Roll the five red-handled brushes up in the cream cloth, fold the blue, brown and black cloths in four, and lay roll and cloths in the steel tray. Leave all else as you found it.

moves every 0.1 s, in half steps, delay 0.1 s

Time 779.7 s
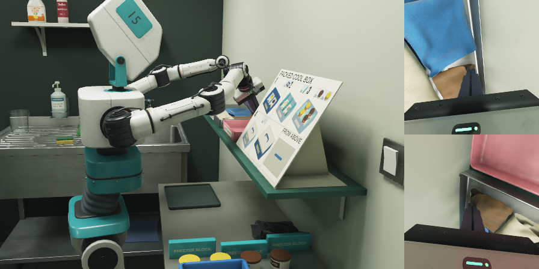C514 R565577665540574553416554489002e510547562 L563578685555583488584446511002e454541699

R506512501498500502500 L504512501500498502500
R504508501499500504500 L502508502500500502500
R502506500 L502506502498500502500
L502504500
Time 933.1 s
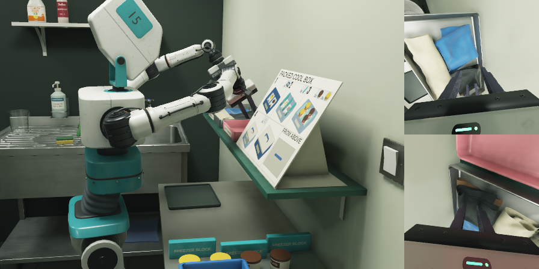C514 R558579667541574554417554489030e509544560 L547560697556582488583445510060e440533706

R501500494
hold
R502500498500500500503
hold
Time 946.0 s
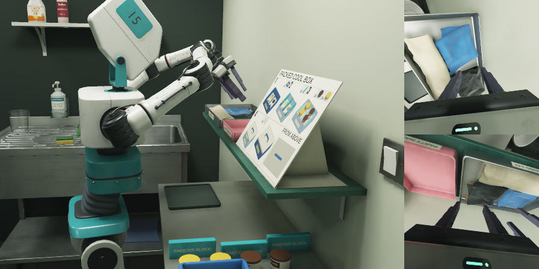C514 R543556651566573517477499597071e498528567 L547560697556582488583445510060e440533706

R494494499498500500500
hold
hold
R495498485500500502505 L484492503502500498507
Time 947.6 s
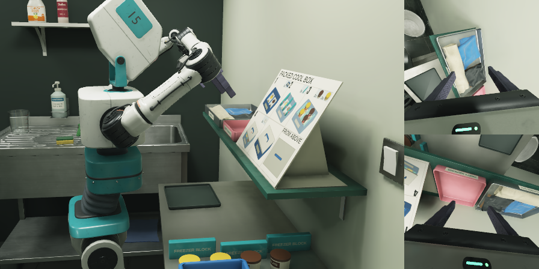C514 R527548619560578517474499596100e502516537 L515543705567574490575434506100e411537717

R497500496498500502500
hold
hold
hold
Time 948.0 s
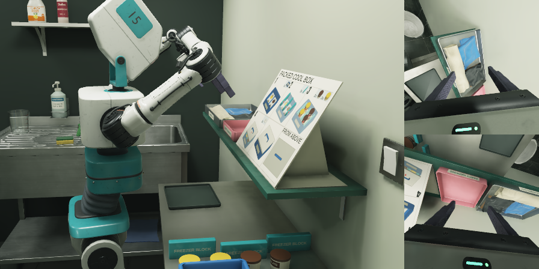C514 R527548617559579516474500596100e502516536 L514542705567573489574433506100e409538717

hold
hold
hold
hold
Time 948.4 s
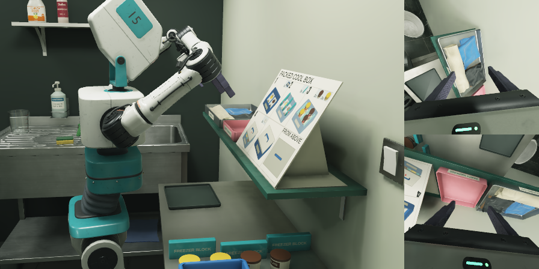C514 R527548618559579516474500596100e502516536 L514542705567573489574433506100e409538717

hold
hold
hold
hold
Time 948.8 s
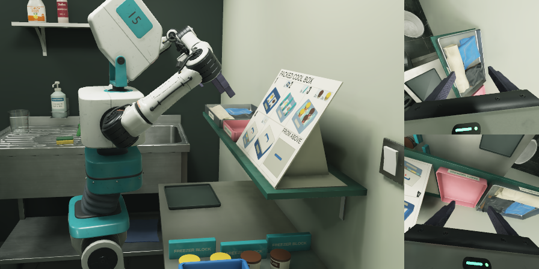C514 R527548618559579516474500596100e502516536 L514542705567573489574433506100e409538717

done
